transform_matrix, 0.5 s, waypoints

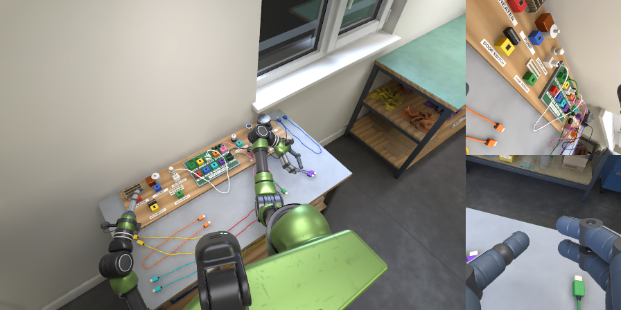R 409 -611 925, -90 -9 -42, -21 95 24, 24, tips 0 -21 146, 12 20 147, -12 20 147. L 564 70 1028, 69 -38 -62, 44 -47 77, 126, tips 0 76 145, 12 -74 147, -12 -74 146. Base. Camera -46 35 1995, 51 -33 -79, -57 -82 -2
right matrix: -0.374 -0.211 -0.903 0.409 -0.307 0.947 -0.094 -0.611 0.875 0.242 -0.419 0.925; gripper: 0.024; thumb: 0.000 -0.021 0.146; index: 0.012 0.020 0.147; middle: -0.012 0.020 0.147
left matrix: 0.578 0.441 0.687 0.564 0.802 -0.465 -0.375 0.070 0.154 0.767 -0.622 1.028; gripper: 0.126; thumb: 0.000 0.076 0.145; index: 0.012 -0.074 0.147; middle: -0.012 -0.074 0.146
base: 0.000 0.000 0.000

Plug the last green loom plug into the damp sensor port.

right matrix: -0.374 -0.210 -0.903 0.409 -0.309 0.947 -0.093 -0.611 0.875 0.244 -0.419 0.925
left matrix: 0.578 0.441 0.687 0.564 0.801 -0.466 -0.374 0.070 0.155 0.767 -0.623 1.028
base: 0.000 0.067 -0.001
